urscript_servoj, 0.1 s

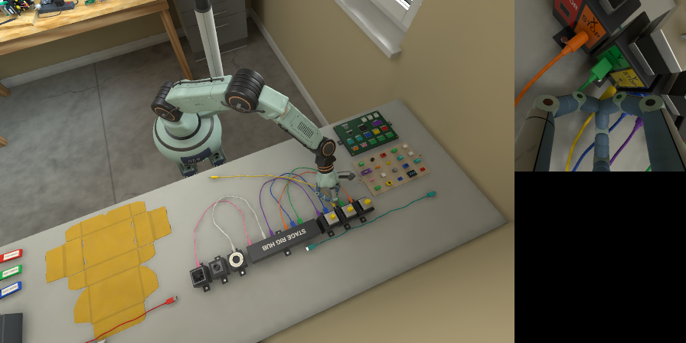R joints -49 52 78 116 -35 -12, 523 464 35, 60 2 -80, 29 -94 19, 0, tips 0 -9 133, 5 3 130, -7 7 134. Torso joints 282. Base. Camera 742 89 1019, -42 13 -90, 38 92 -4
servoj([-0.8551, 0.9038, 1.3588, 2.0273, -0.6094, -0.2066])
rq_move(255)
set_thumb([0.000, -0.009, 0.133])
set_index([0.005, 0.003, 0.130])
set_middle([-0.007, 0.007, 0.134])
set_torso([0.282])
set_base([0.000, 0.000, 0.0000])

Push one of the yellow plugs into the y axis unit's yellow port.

servoj([-0.8504, 0.9099, 1.3469, 2.0284, -0.6091, -0.2156])
rq_move(253)
set_thumb([0.000, 0.005, 0.123])
set_index([-0.008, -0.005, 0.119])
set_middle([0.010, -0.006, 0.117])
set_base([0.000, 0.000, -0.0004])
